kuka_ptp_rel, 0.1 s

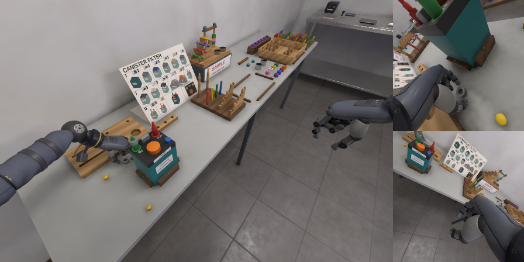R joints 112 101 -93 126 101 -70 -5, 385 -370 292, 0 0 -100, 85 52 0, 17, tips 15 24 124, 15 70 125, 7 43 74, -10 40 66, -22 39 60. L joints 54 45 -64 70 102 -61 -66, 577 251 19, 0 0 -100, -26 97 0, 25, tips 15 -19 124, 15 -75 125, 7 -43 74, -10 -41 66, -21 -39 60. Torso joints 769. Base. Head -6 46. Camera 131 -8 621, 69 -7 -72, -10 -99 0

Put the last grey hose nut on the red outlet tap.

R: PTP_REL {A1 -0.01, A2 -0.07, A3 -0.02, A4 -0.03, A5 -0.02, A6 0.02, A7 0.03}
R: GRIP(17.6)
L: PTP_REL {A1 0.02, A2 -0.05, A3 -0.01, A4 -0.11, A5 0.03, A6 -0.02, A7 -0.06}
L: GRIP(25.0)
